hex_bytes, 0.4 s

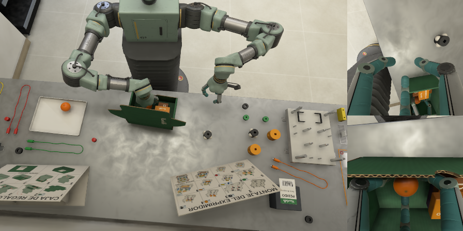R -122 1119 412, 0 100 0, 78 0 -62, 56, tips 0 -36 147, 32 18 146, -31 18 146. L 219 989 417, -1 99 -14, 27 -13 -95, 44, tips 0 30 147, 26 -15 147, -26 -15 147. Base. Camera 1149, 2 95 30, 100 -2 0

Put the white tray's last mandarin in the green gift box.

7FB7F651F8008008009B1800800800800800800800800800800800800800800800B05800800800800800800800800800800800800
